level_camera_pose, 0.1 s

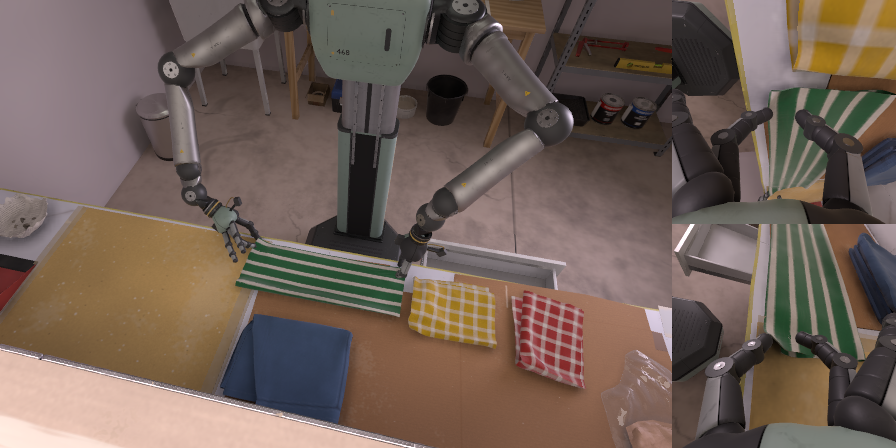R -256 1097 773, 76 52 -39, -18 -40 -90, 26, tips 0 -23 145, 23 102 129, 0 21 146, -23 103 129. L 201 1093 668, -23 97 -9, -21 -14 -97, 26, tips 0 23 145, 23 -102 129, 0 -21 146, -23 -102 129. Base. Camera 1979, 0 79 61, 100 -1 0
R436774443576552461482460410026t500500500i500500500m500500500r500500500 L550773417477597491479486403026t500500500i500500500m500500500r500500500 B500500500

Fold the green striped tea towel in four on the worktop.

R435773444576552461482460410026r500499500 L550772417477597491479486403026
